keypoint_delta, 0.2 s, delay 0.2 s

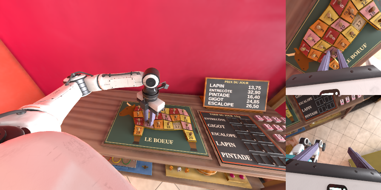R 465 197 -96, 0 100 0, 81 0 -59, 128. L 31 428 321, 0 100 0, 68 0 -73, 28. Base. Head 36 38. Camera 466, 0 62 79, 100 0 0

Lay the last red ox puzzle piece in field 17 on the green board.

L499491501500500500500500500 B500500500 E499500
